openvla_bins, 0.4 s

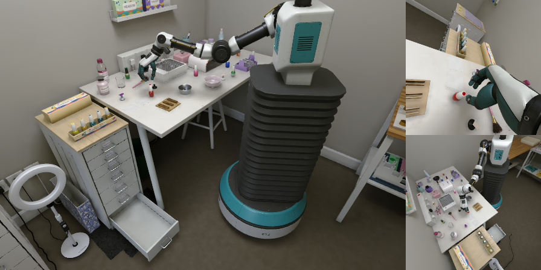R -302 -316 1359, -5 80 60, -89 24 -38, 23, tips 15 28 125, 24 66 125, 6 66 126, -10 40 66, -21 39 60. Base. Camera 1456, 1 -78 -62

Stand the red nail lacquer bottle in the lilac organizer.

130 156 149 128 127 129 63 128 128 128 128 128 128 128 128 128 128 128 128 128 128 128 128 128 128
